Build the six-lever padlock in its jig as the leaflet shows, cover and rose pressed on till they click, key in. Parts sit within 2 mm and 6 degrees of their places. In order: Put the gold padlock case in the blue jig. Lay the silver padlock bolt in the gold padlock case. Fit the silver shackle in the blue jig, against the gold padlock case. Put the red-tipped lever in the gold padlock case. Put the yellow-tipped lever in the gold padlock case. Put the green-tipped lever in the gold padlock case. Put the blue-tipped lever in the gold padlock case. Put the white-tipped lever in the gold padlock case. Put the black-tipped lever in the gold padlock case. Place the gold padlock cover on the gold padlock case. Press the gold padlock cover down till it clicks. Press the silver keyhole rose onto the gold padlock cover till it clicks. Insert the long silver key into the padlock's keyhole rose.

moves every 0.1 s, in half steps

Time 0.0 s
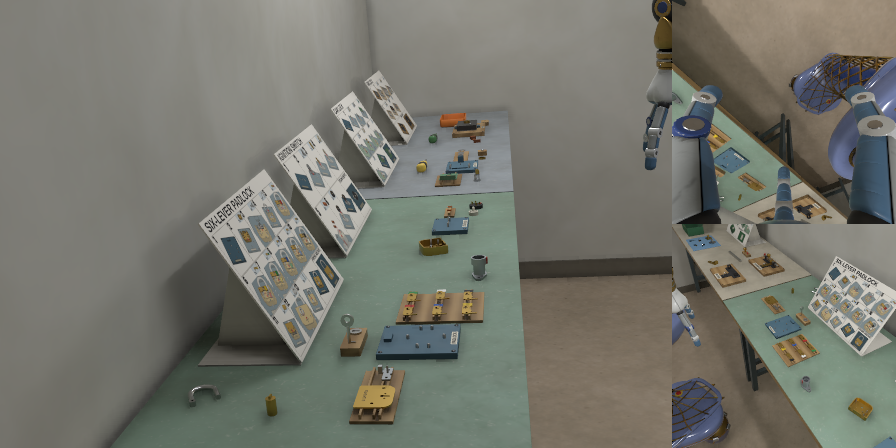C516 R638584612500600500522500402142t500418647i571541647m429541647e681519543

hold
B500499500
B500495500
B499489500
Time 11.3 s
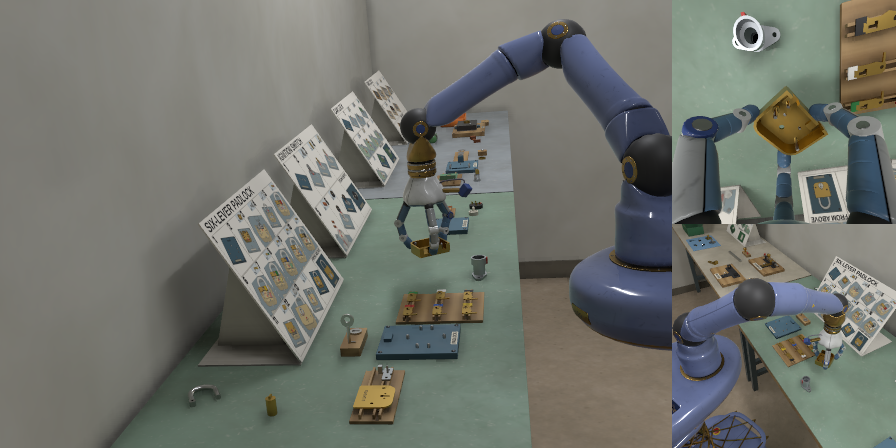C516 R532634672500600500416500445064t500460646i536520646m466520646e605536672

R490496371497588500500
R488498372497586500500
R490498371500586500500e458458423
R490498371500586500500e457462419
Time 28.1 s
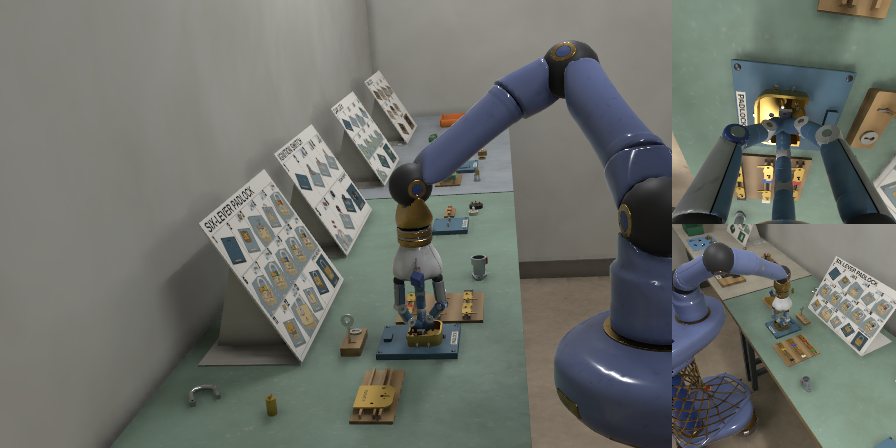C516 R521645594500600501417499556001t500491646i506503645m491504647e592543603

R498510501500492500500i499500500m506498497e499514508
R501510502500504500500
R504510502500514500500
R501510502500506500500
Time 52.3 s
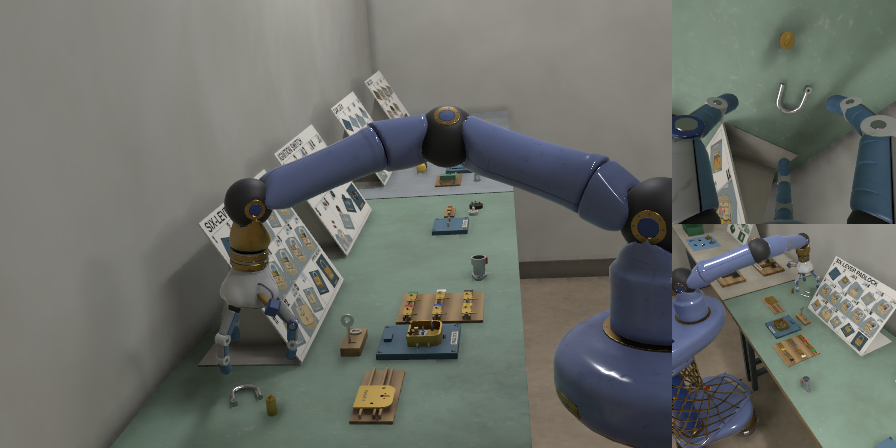C516 R449635560487599508401486507106t500436647i551529647m447531647e536561574

R488508523496564495500t500507500i489494500m510494500
R489516522496564495500t500508500i489494499m510494500
R491518518495564497500t500508500i490494495m510494499
R493522514495564497500t500508500i490494491m510494494
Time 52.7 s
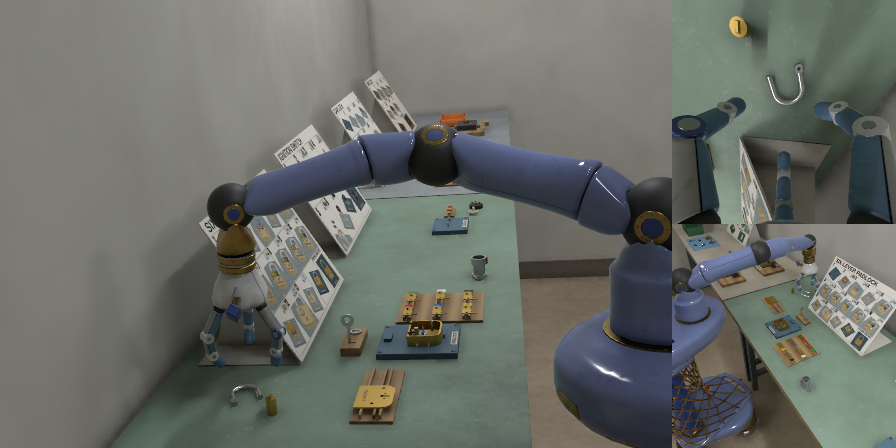C516 R447638565495600508416492554082t500445647i538522645m459524647e530567568

R495524512493562498500t500509500i489494487m510494490
R496526508494558499500t500509500i490494491m511494488
R498524507496556501500t500511494i490494495m510494491
R498520504496550501500t500512490i491495498m510495495
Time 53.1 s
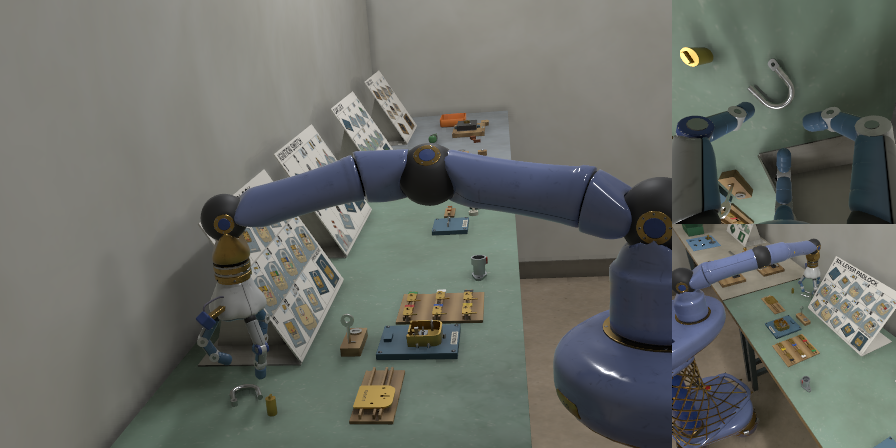C516 R446644567499600504448496585054t500456646i525515633m472516635e527573565

R500520503496542501500t500512487i495497499m509495498
R500514503496532501500t500512490i496497499m505497499
R500510500498524501500t500509495m504497500
R500508500498516501500t500507499i498499500
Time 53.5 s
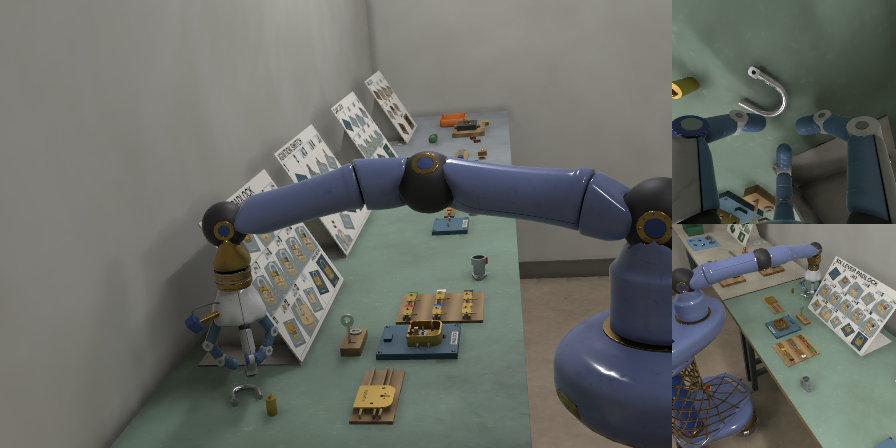C516 R446647567500600501473499596033t500471633i519511632m480512633e527576565

R500504500498510501500t500505500m502499500
R500502500t500505500
R500500500500502500500t500503499m501499499
Rt500504498i496498497m504498497
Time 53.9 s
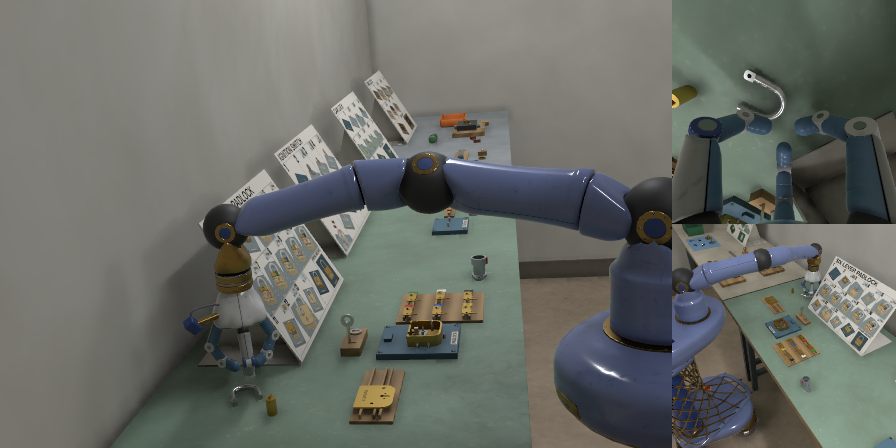C516 R446648567499600500477500597027t500477633i518511633m482510633e527576565

Rt500500499i499499500m501499500
Rt500502499i496498498m504498498
Rt500500501i502501501m498501501
Ri502501501m498501501
hold
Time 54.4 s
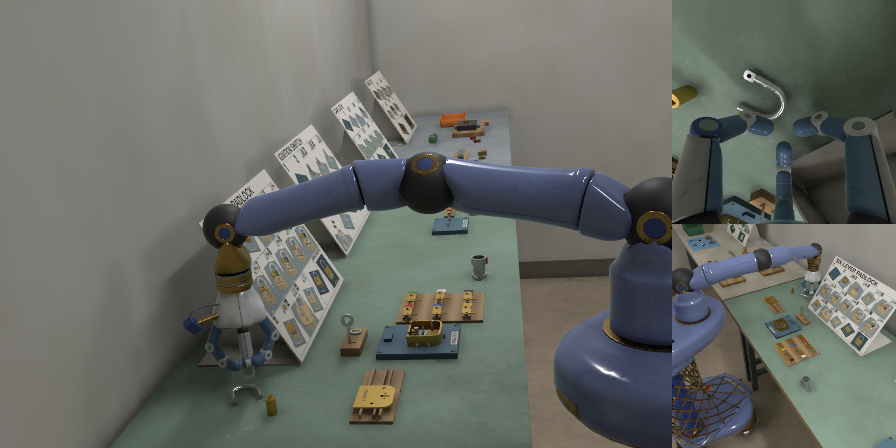C516 R446648567499600500478500597025t500479632i518510632m483510632e527576565

hold
R494506492500496500500
R487512485500494500500
R487518487500494497500
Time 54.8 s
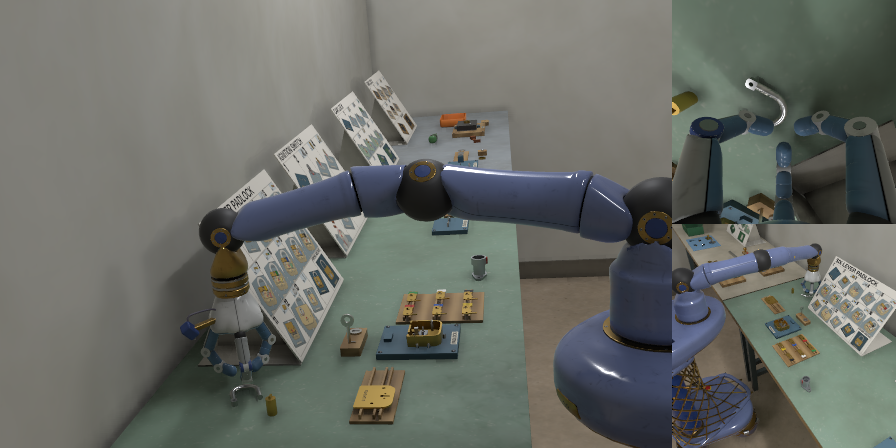C516 R445649565499600500475500597026t500479632i518510632m482510632e526578563

R492520494500494497500
R496520495500496500500
R499518498
R500514500
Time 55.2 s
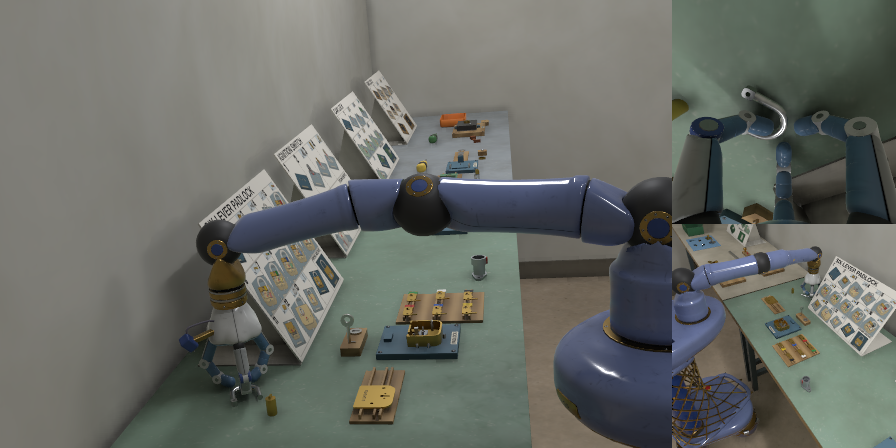C516 R443654565500600500473500596026t500479632i518510632m482510632e524583559

R500512500
hold
R500502500
Rt500503500i498499500m502499500
Rt500505500i496498500m504498500
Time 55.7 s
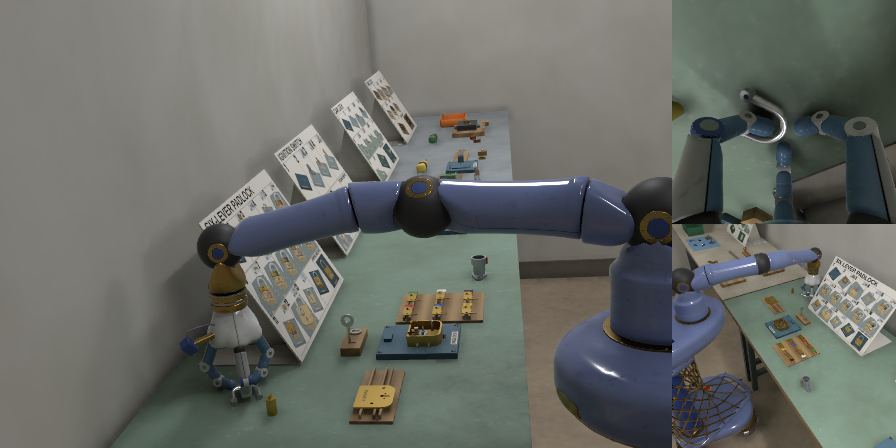C516 R443655565500600500473500596024t500480632i518510632m483510632e524584559

hold
Rt500504500i496498500m504498500
Rt500503500i496498500m504498500
Rt500503501
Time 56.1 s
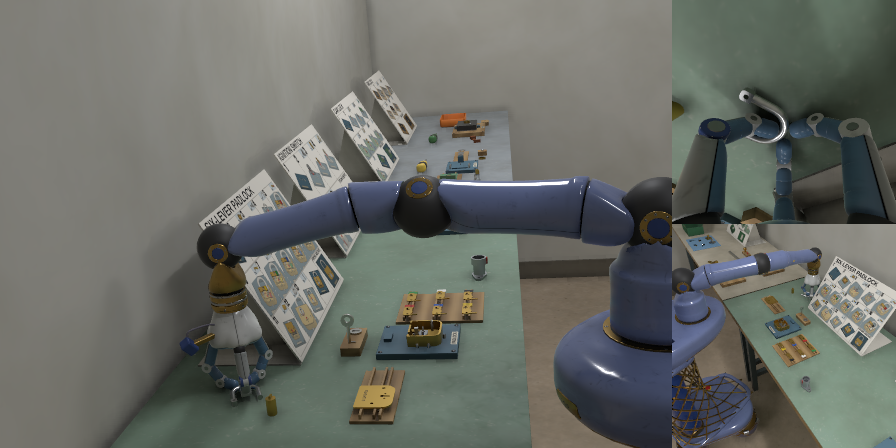C516 R443655565500600500473500596013t500485632i513508632m487507632e524584559

Rt500503501i496498501m504498501
Rt500504501i497498501m504498501
Rt500499500i496498500m504497500
Rt500501499i498499498m502499498
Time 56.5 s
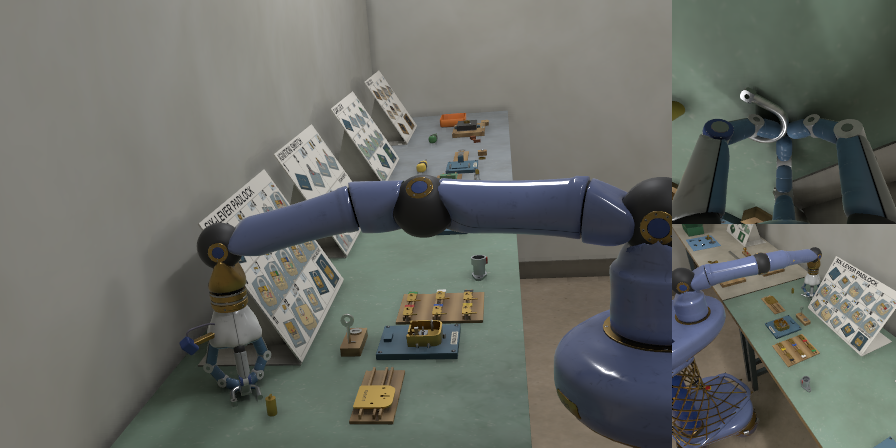C516 R443655565500600500473500596008t500487633i510506633m490506633e524584559

Rt500503497i496497496m504497496
R500500500t500506496i494496495m506496494
R500490500t500506496m506496495
R500480500t500506497i494496496
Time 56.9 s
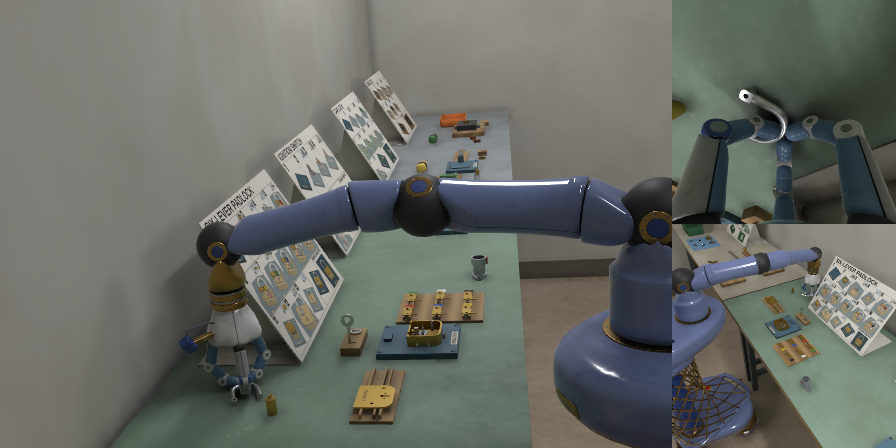C516 R443654565500600500473500596006t500488632i509506631m491506631e524583559

R500478500
R500484500i496495496m505495496
R500490500
hold
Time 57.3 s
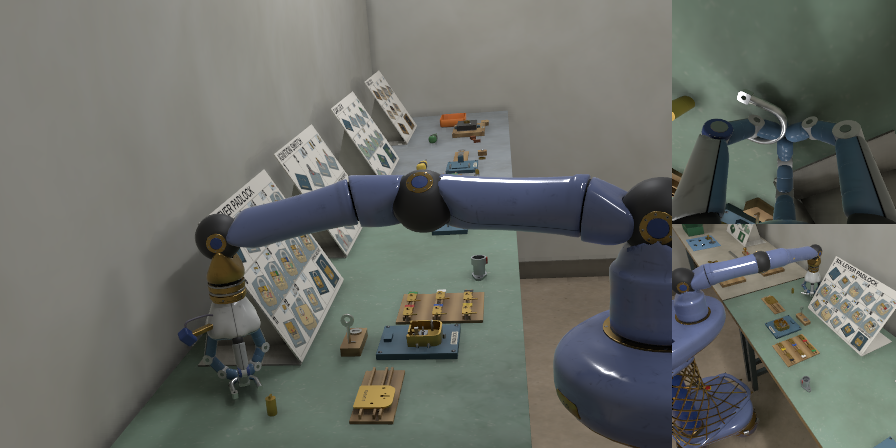C516 R443651565500600500472500596005t500488632i508506631m492506631e524582559

hold
hold
R503484500
R505464503
R519444510500498500500i497494496m504494496
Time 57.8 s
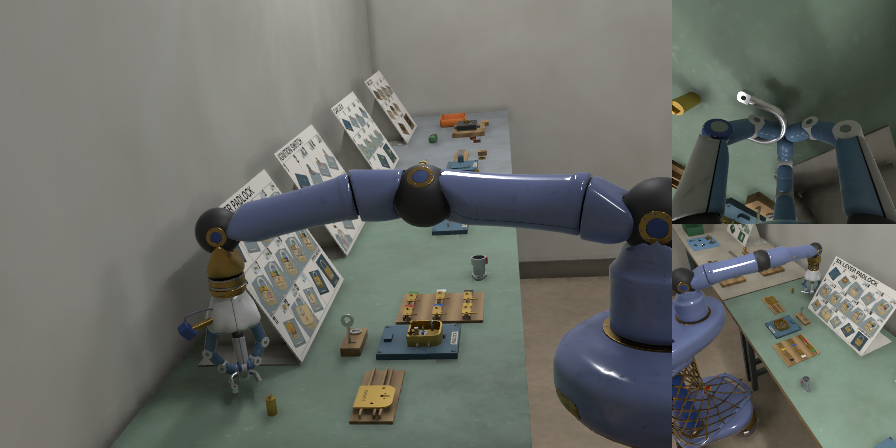C516 R444647565500600500472500596005t500488632i508506631m492506631e525579561

R537430519500494500500
R565436535497490500500
R591454547497484500500e582408590
R607476554499474498500
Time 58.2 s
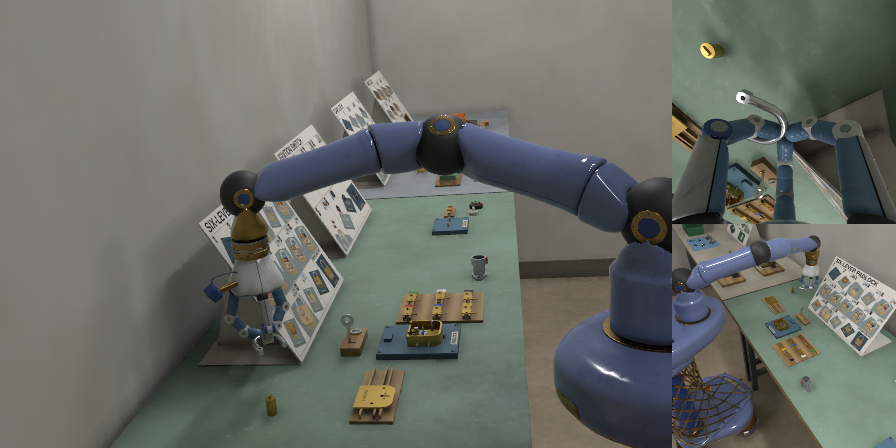C516 R457635572499600501465499594005t500488632i508506631m492506631e538561577

R613490555499466498500
R611498556499460498500
R610498557499452496500
R606498553499444496500i498494497m503493497
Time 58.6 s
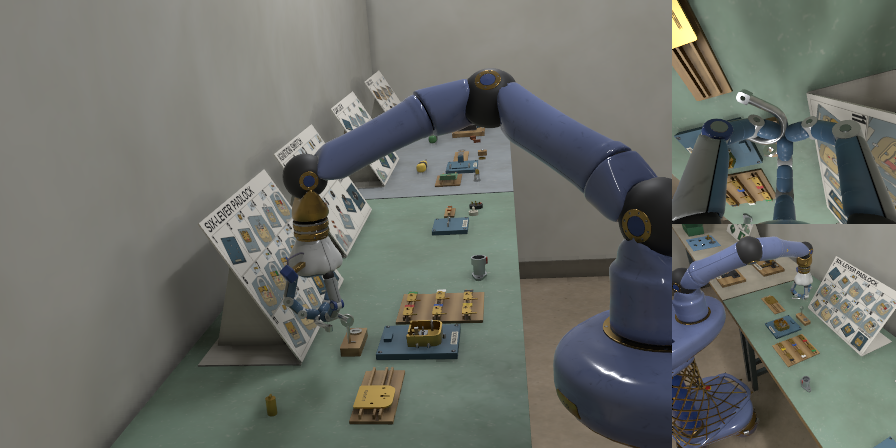C516 R481634584499600502439498579005t500488632i508506631m492506631e559549592

R598500549499442498500
R588510544499442498500
R573520538499444498500
R553532526499450498500
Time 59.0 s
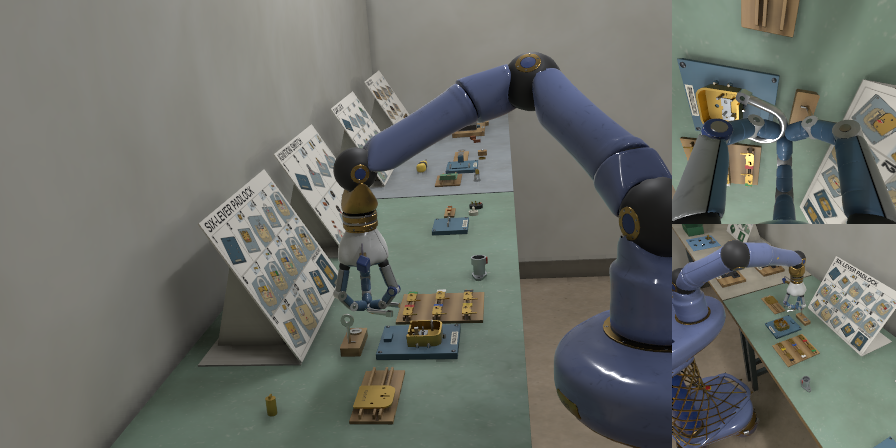C516 R500636594498600502411498546005t500487632i508505631m492505632e577546600

R531538516500458500500
R516536507502468499500
R507528502502476499500
R503520500500486500500
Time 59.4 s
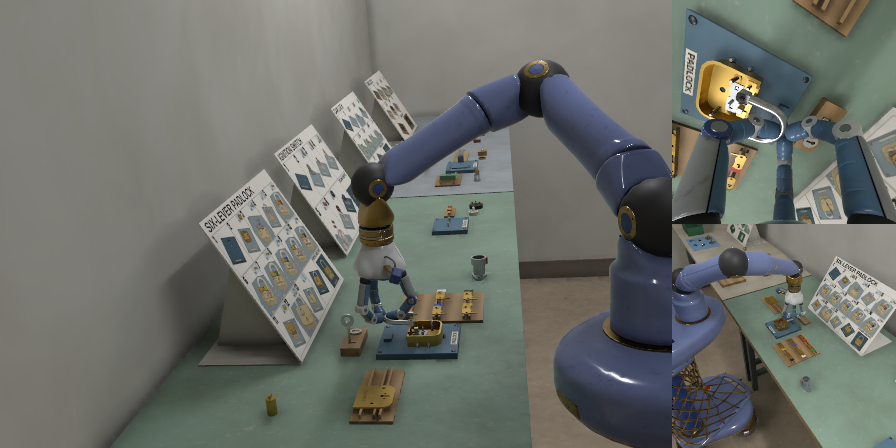C516 R504643596498600502403498523005t500487632i508505631m492505632e580550604

R503512500
R503506500
hold
hold
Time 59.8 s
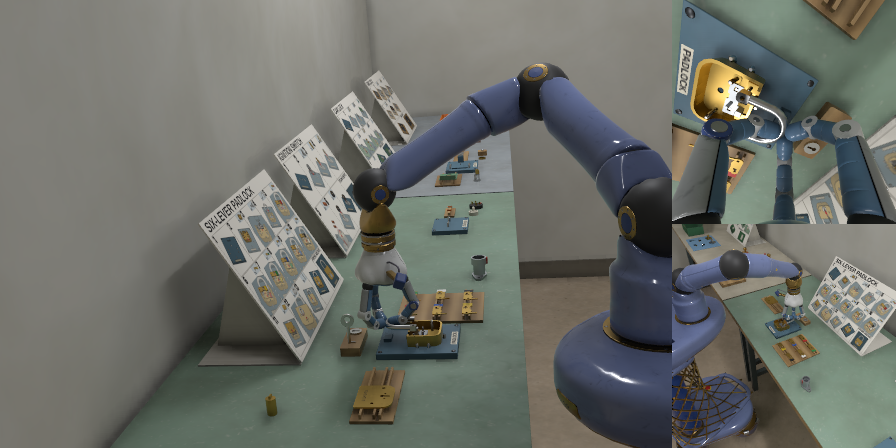C516 R505646596498600502402498519005t500487632i508505631m492505632e580551604

hold
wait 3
R501502502499508496500
R501506502496514493500
R500508500496514493500t500507495i499494497m502493496
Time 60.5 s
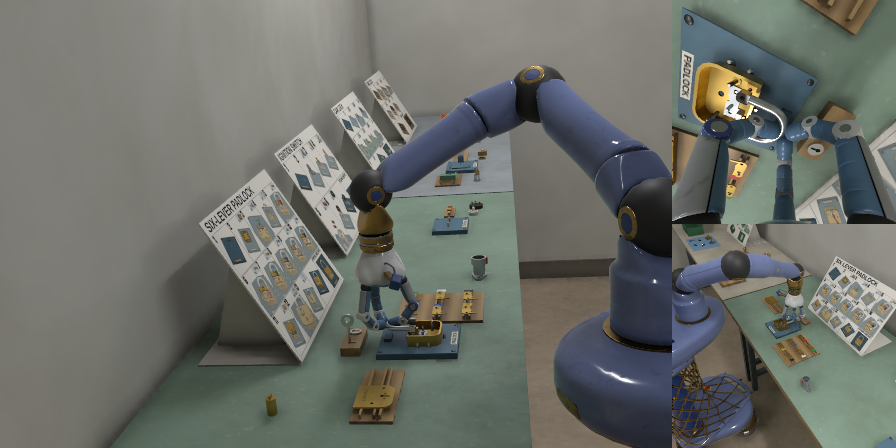C516 R505647596501600500403501526005t500487632i508505631m492505632e579552604

R500506500496510495500
R500504500
R498504501
R500502500
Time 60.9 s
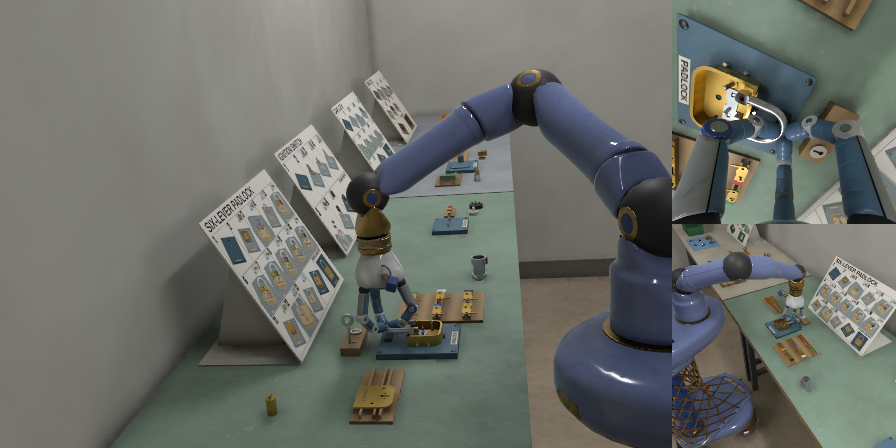C516 R505648596503600499404503529005t500488632i508505631m492505632e577553605

R504502499
R503502500
R500502500
R498504501
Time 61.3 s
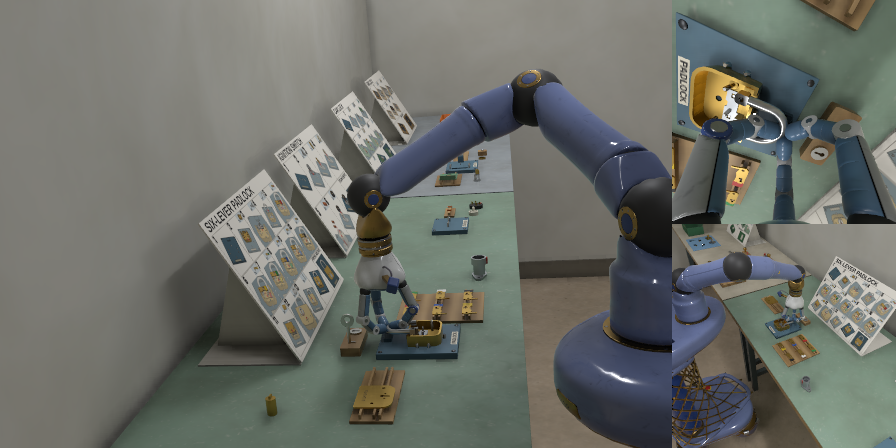C516 R505649596503600499404503529005t500488632i509505631m492505632e577553605

R500504500
hold
hold
hold
Rt500503498i499497499m501497498
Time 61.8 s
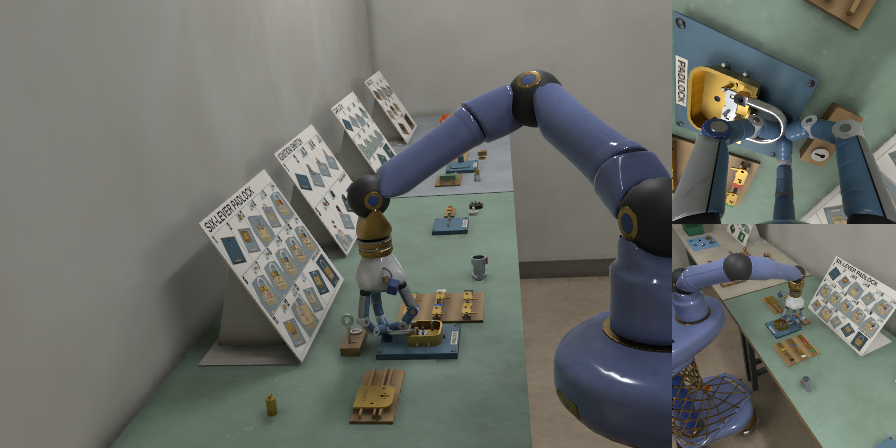C516 R505649596503600499404503529005t500488632i509505631m492505632e577554605

Rt500501500i499500500m501500500
R500498500t500499500i501500500m499500500
Rt500499500i502501500m498501500
Rt500498499i503501499
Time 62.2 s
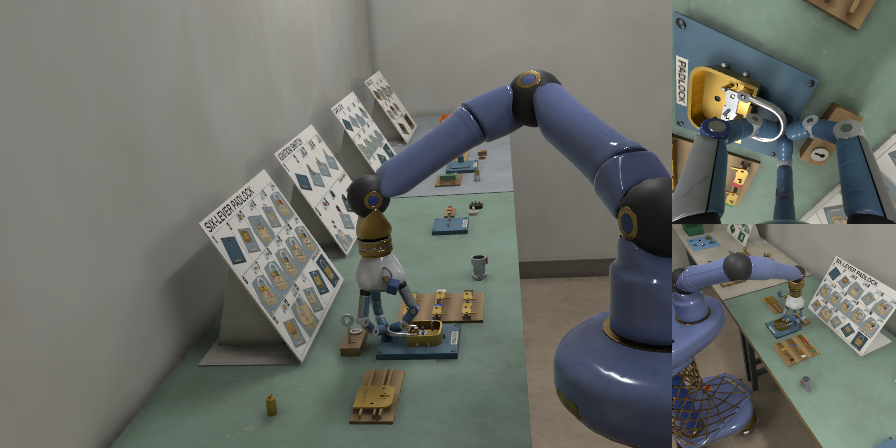C516 R505649596503600499404503529008t500486632i510506632m491506632e577554605

Rt500497499m497501499
Ri502501500m498501500
Rt500499500i503501501m496502500
Rt500500501
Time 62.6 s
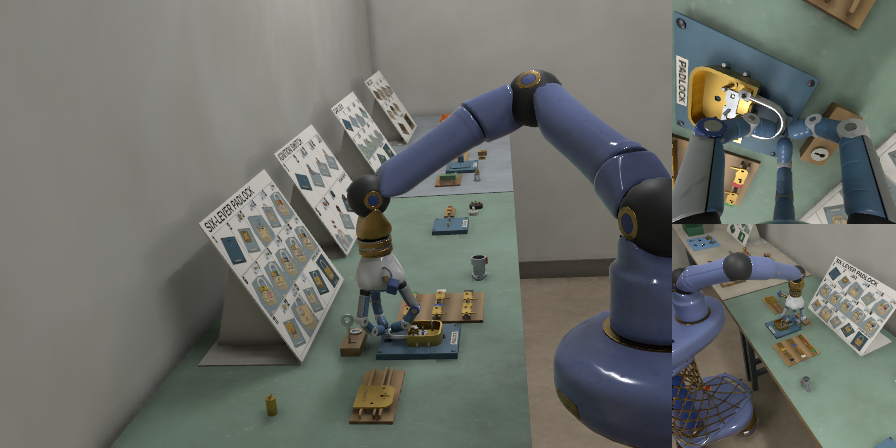C516 R505649596503600499404503529014t500483632i512507632m488508632e577554605

R500498500i502501501
hold
R500496500
R500490500
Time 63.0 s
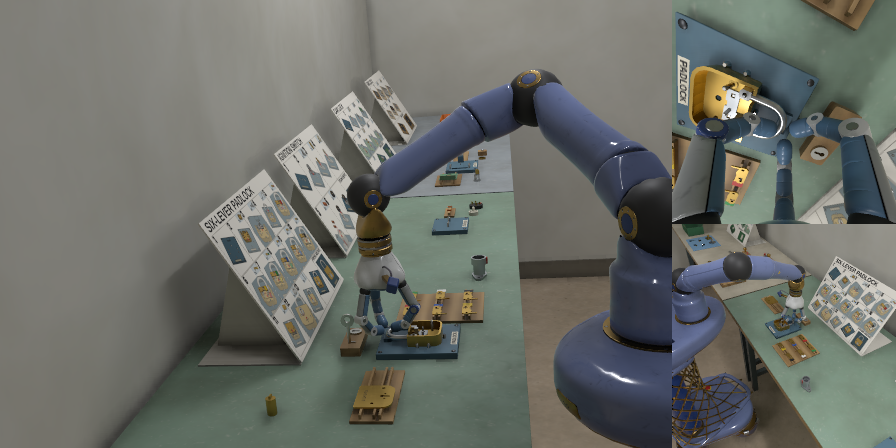C516 R505648596503600499404503529016t500483632i514508632m486509632e577553605

R500480500
R498472507501500502500
R496468517503500503500
R495474522501500504500
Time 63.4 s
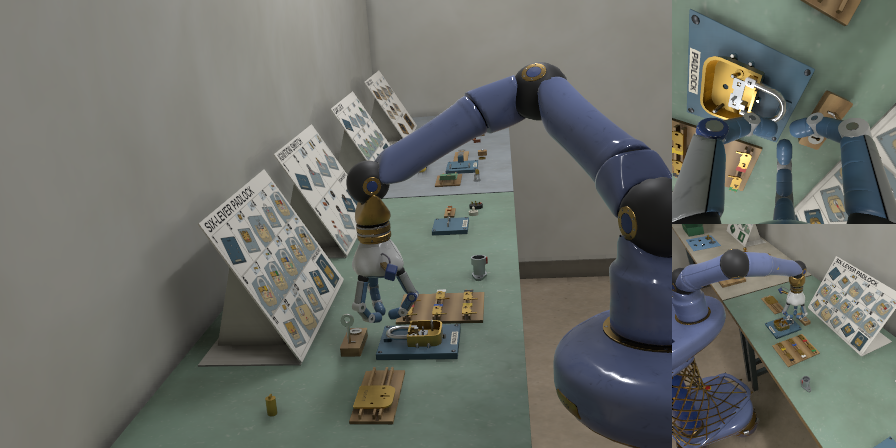C516 R505642599501600500404501529016t500483632i514508632m486509632e579551604

R497486518
R498496510
hold
hold
hold
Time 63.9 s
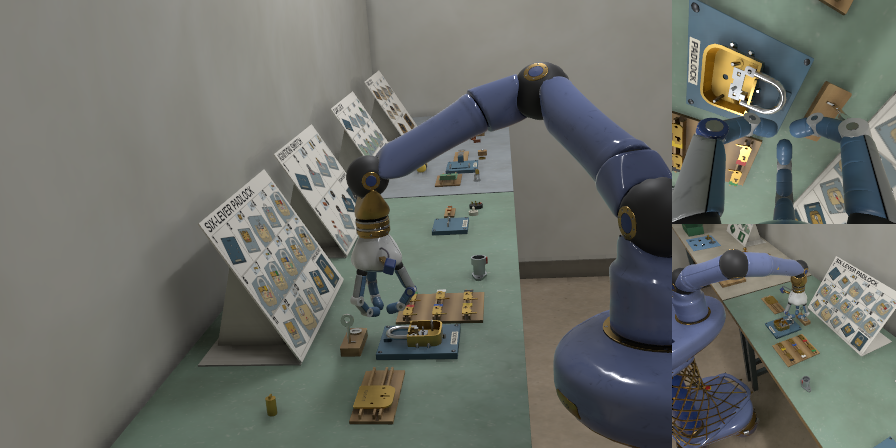C516 R504641601500600500404500529016t500483632i514508632m486509632e580551604

R504494515501498502500t500495500i505503500m495502500
R510492534500496500500t500493500i507504500m493503500
R520494562500494500500
R529498585500492500500
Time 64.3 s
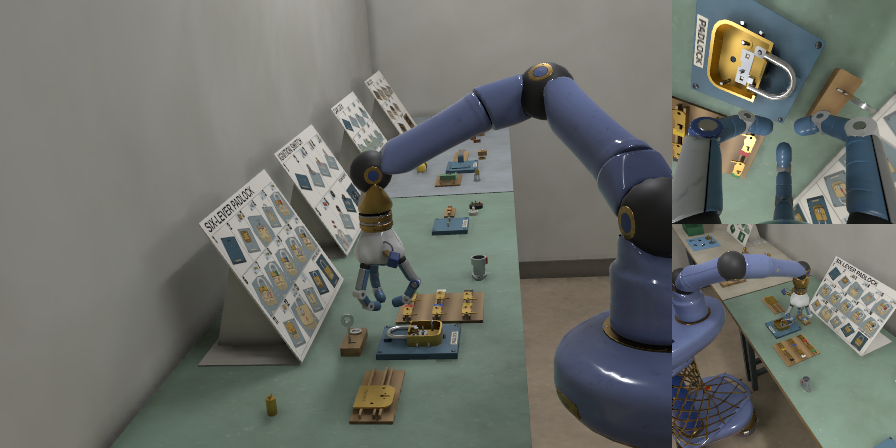C516 R506640608500600500403500526028t500477633i519511632m481511632e583551606

R533500597500490500500
R530504597500490500500
R525516578502492499500
R518526553502494499500
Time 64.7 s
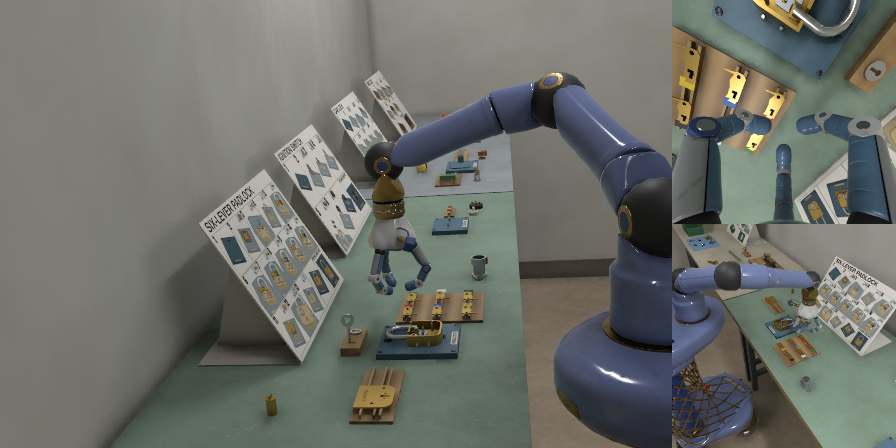C516 R513641628500600499402500519031t500476632i521512632m479512632e588557609

R509524526
R503518510501498502500
R500510503501498502500
hold
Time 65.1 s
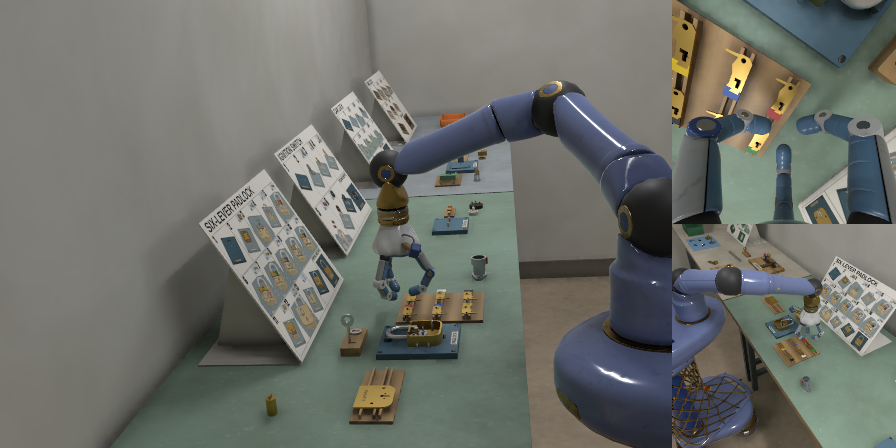C516 R514646632500600500401500517031t500476632i521512632m479512632e589560611

hold
hold
hold
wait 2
R504502486
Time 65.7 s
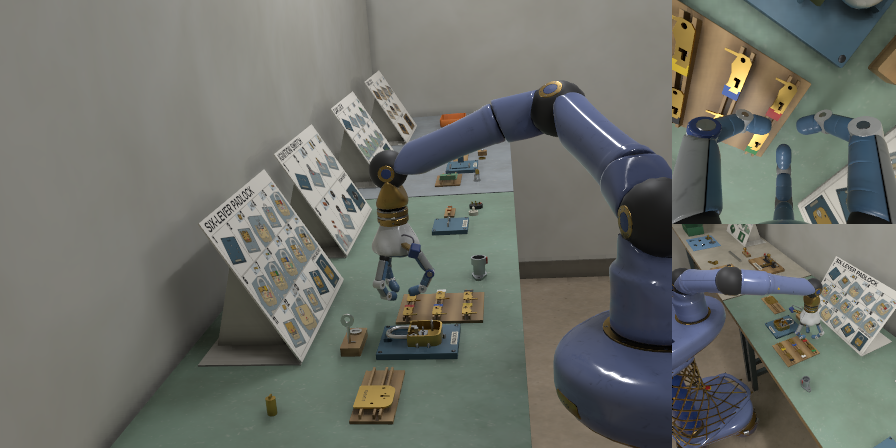C516 R514646632500600500401500517031t500476632i521512632m479512632e589560611

R508506475
R508510475
R505516481
R502518490
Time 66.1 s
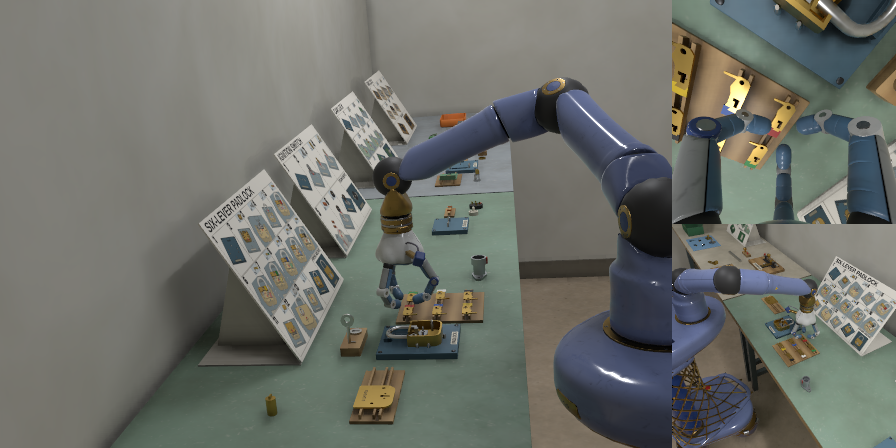C516 R515648627500600500401500517031t500476632i521512632m479512632e590559611

R500518497
R502516499
R502514499
hold
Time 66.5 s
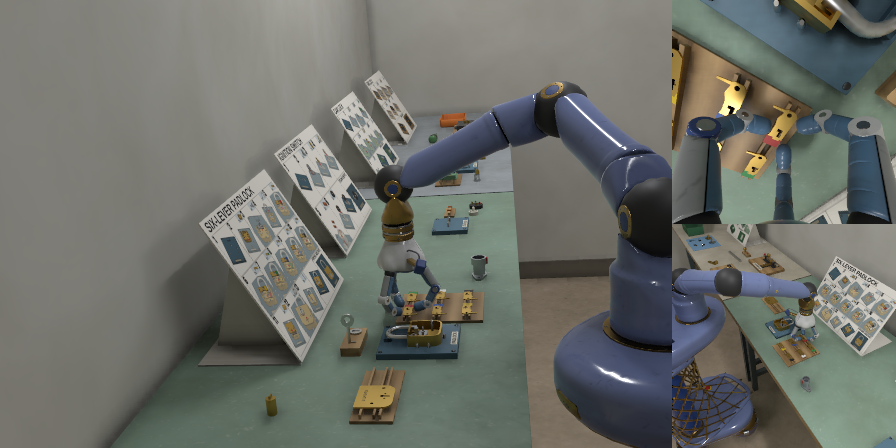C516 R515652627500600500401500517031t500476632i521512632m479512632e590560611

hold
Rt500503500i498499500m502499500
Rt500509500i493496500m507496500
Rt500511500i490494500m510495500
Rt500501499i498499499m502499499
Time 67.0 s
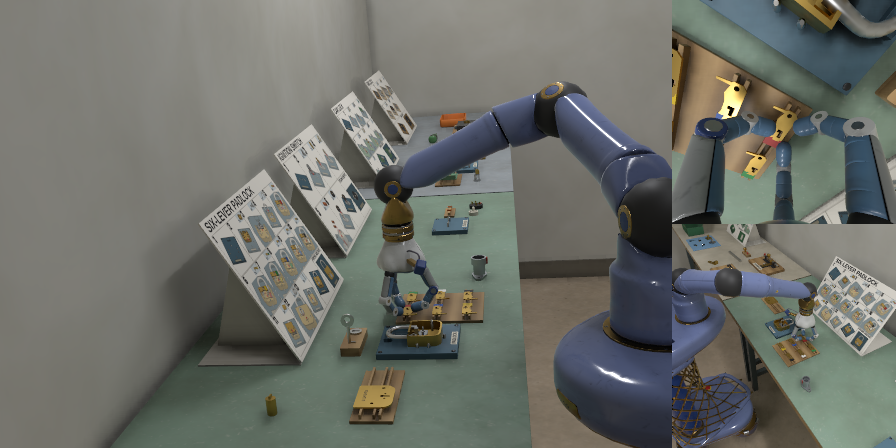C516 R515652627500600500401500517020t500482633i516509633m484509633e590560611

Rt500500498i499499498m501499498
hold
Rt500503499i498498499m502498499
hold
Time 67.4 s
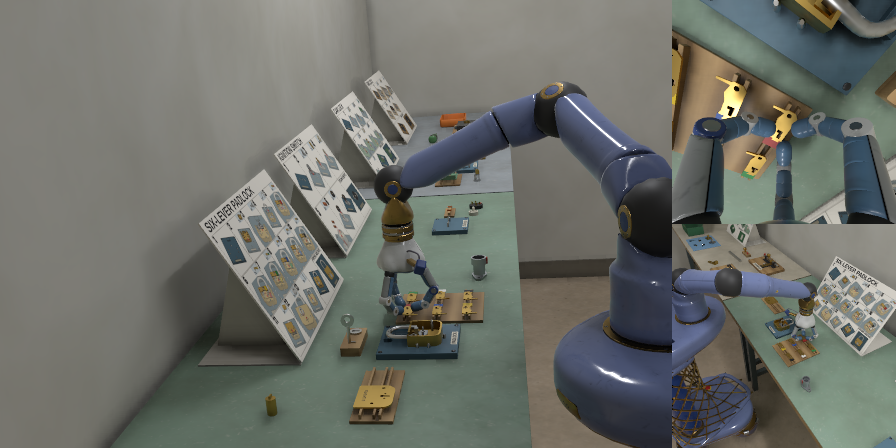C516 R515652627500600500401500517020t500482632i515509631m485509631e590561611

hold
hold
hold
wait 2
R498498501
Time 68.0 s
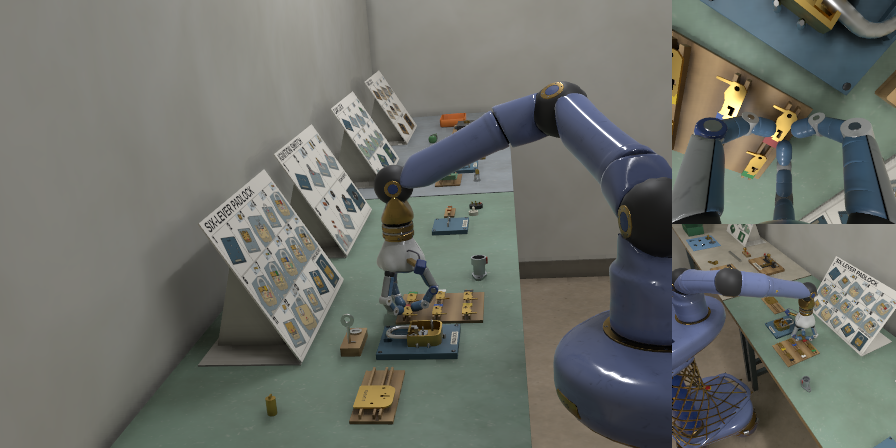C516 R515652627500600500401500517019t500482632i515509632m485509632e590560611

hold
R500496500
R502494499
R500488500
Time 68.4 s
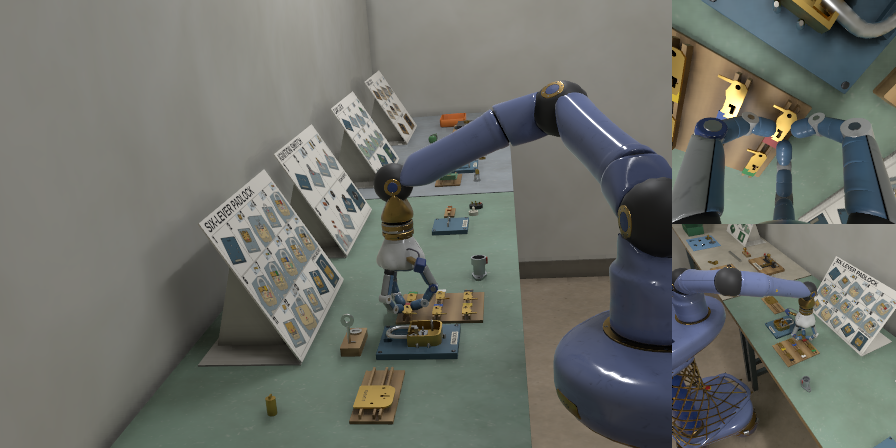C516 R515651627500600500401500517019t500482633i515509632m485509632e590560611

R500482500
R500484500
R500490500
R500494500
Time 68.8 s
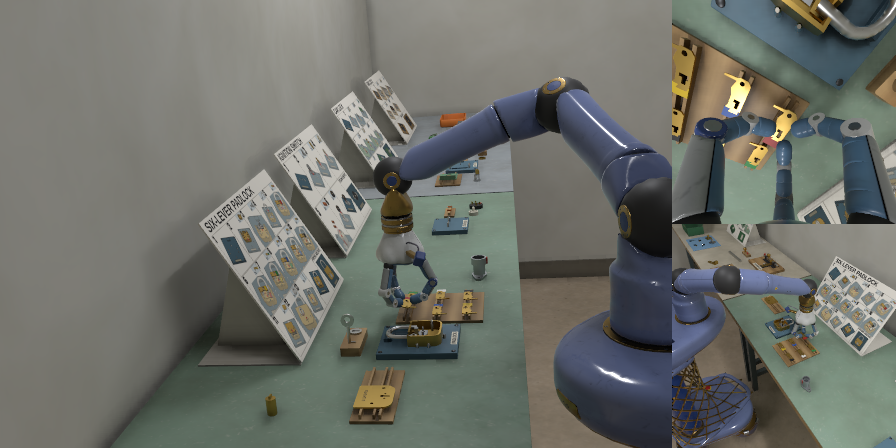C516 R515648627500600500401500517019t500482633i515509632m485509632e590559610

hold
hold
hold
R499488493500502497500
R502478480499502496500
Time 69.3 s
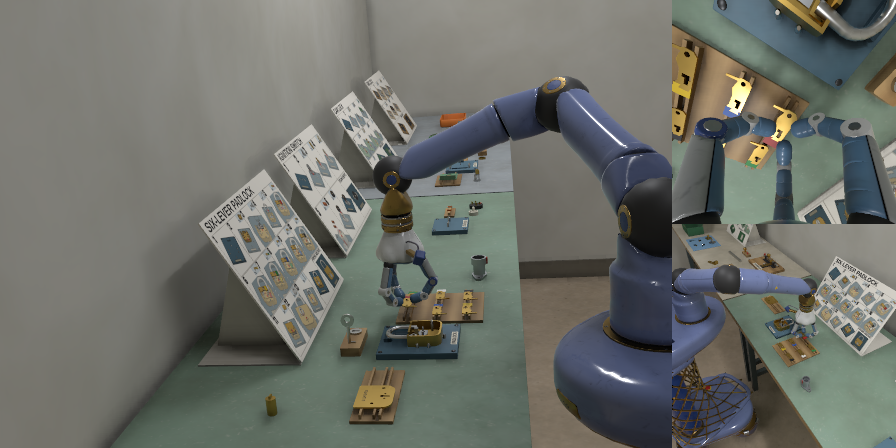C516 R515647626501600500402501518019t500482633i515509632m485509632e590558610

R506482454499500493500
R508490428498500491500
R508494416497500490500
R510496414497500490500
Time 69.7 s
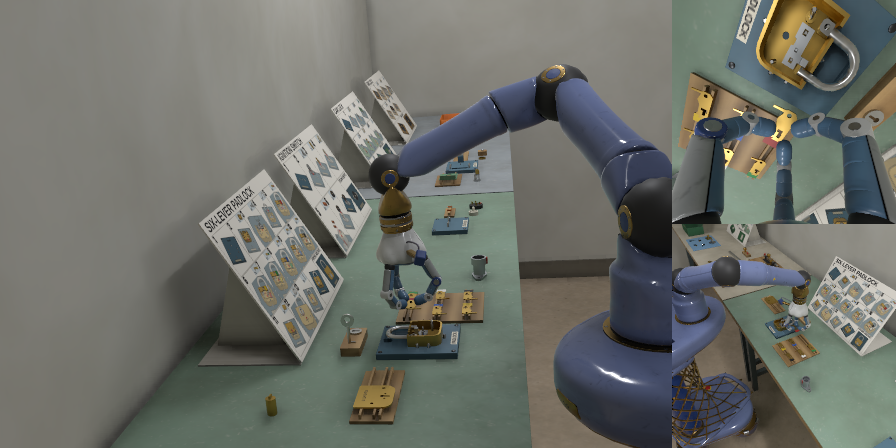C516 R517644612507600499402507518019t500482633i515509632m485509632e588552607

R510498421497500490500
R509500433495500491500e486494493
R507500445496500493500e486498496
R504502458498500494500
